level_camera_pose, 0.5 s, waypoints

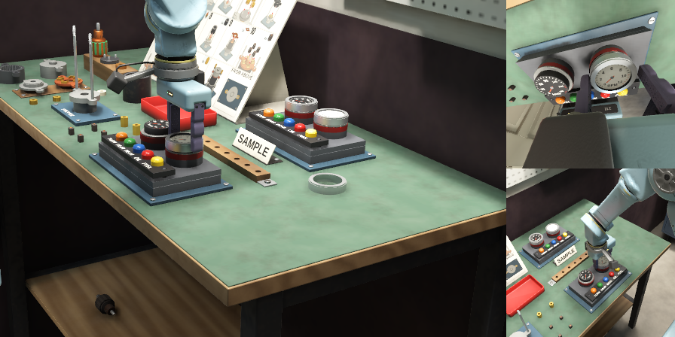R -108 425 1254, 0 100 0, 53 0 -85, 62. Camera 496, 1 36 93, 100 -3 0
R473606563500600500553500415062

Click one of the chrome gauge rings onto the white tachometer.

R473605564500600500553500415064
